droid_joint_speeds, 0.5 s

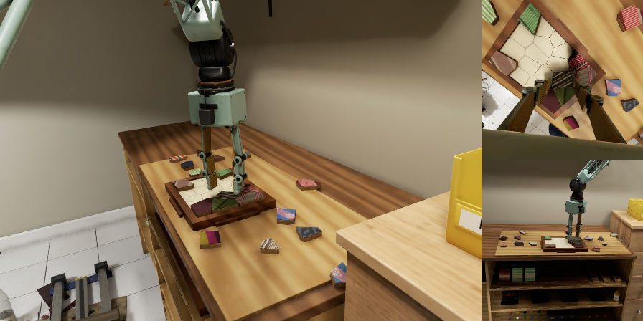R joints -51 37 102 0 40 15, 514 598 883, 0 0 -100, 59 -81 0, 68. Torso joints 35. Base. Camera 229 -177 1230, 38 86 -33, 90 -42 -7

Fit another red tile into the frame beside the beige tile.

[0.00, -0.01, 0.00, 0.00, 0.01, 0.00, 0.61, 0.000, 0.000, 0.002, 0.000]
